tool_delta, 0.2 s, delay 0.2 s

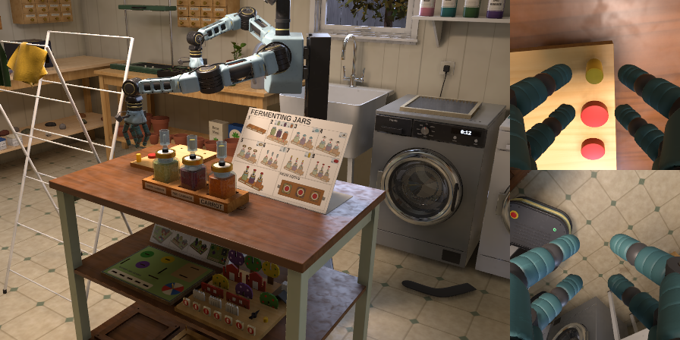R -285 448 2494, 0 100 0, -33 0 95, 22, tips 19 -19 131, 19 19 131, -19 19 131, -19 -19 131. L -467 579 1926, -2 100 -1, -78 -1 63, 34, tips 19 25 131, 19 -25 131, -19 -25 131, -19 25 131. Base. Camera 678, 0 34 94, 100 -1 0

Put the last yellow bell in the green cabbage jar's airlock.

R500500500500500500501t500499500i500500500m500500500r500500500 L492500509500499500499i500500500m500500500r500500500
